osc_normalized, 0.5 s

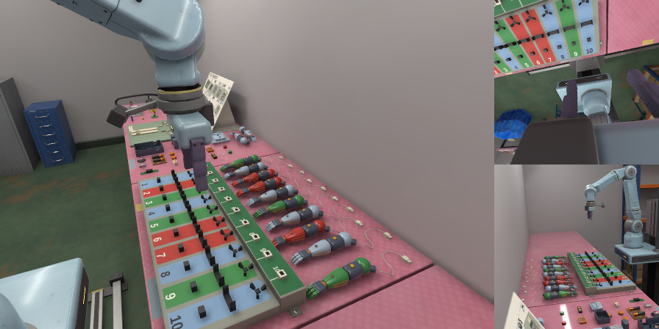R 419 34 298, 0 0 -100, 0 -100 0, 68. Base. Camera 347 -388 492, 34 83 -44, 92 -39 -3

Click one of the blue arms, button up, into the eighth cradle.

[0.541, 0.061, -0.453, 0.004, -0.004, 0.002, -0.71, 0.000, 0.000, 0.000]
